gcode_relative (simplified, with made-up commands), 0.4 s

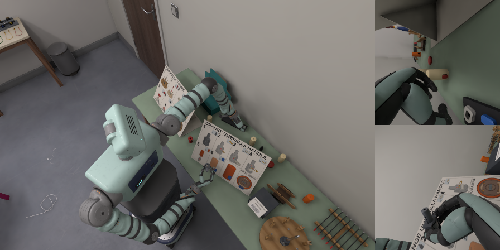R 274 244 199, -38 75 54, 89 46 -2, 21, tips 13 22 105, 18 55 105, 3 55 105. L 299 666 72, 32 46 -83, -82 57 0, 16, tips 13 -19 90, 14 -59 91, 6 -36 62. Base. Camera 494 -172 1382, -33 42 -84, 83 55 -5

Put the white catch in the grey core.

T1 G91 G1 X0.0 Y0.0 Z0.0 A0.0 B0.0 C0.0 S6.0
T2 G91 G1 X-7.2 Y19.5 Z-22.4 A-0.1 B0.0 C11.5 S16.3
